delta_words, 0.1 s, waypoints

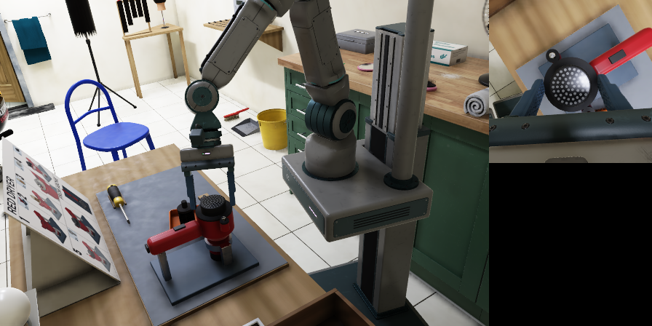R -113 478 716, 2 92 -40, -100 0 -4, 74. Base. Camera 647, -4 48 88, 100 9 0

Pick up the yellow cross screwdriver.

R left 2 up 25 away 2 cw 1 B500500500
